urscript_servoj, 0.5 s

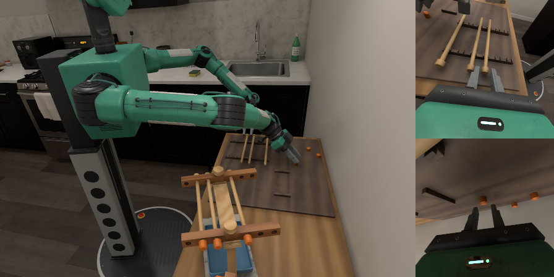R joints 85 8 -119 70 48 -70 112, 770 -86 866, 61 -35 -71, 50 87 0, 30. L joints 83 39 -124 73 -11 58 -117, 602 172 854, -23 -82 -53, -97 26 1, 26. Torso joints 680. Base. Camera 427 -956 1504, -3 86 -51, 100 -2 -8
servoj([1.4870, 0.1447, -2.0710, 1.2236, 0.8303, -1.2274, 1.9618]) # right
rq_move(186) # right
servoj([1.4537, 0.6792, -2.1561, 1.2769, -0.1952, 1.0073, -2.0398]) # left
rq_move(195) # left
set_torso([0.680])
set_base([0.000, 0.000, 0.0000])

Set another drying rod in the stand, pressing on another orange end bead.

servoj([1.4563, 0.1294, -2.0797, 1.1839, 0.8180, -1.2113, 1.9711]) # right
servoj([1.4428, 0.6745, -2.1542, 1.2658, -0.1940, 1.0066, -2.0474]) # left
set_base([0.000, 0.000, 0.0002])
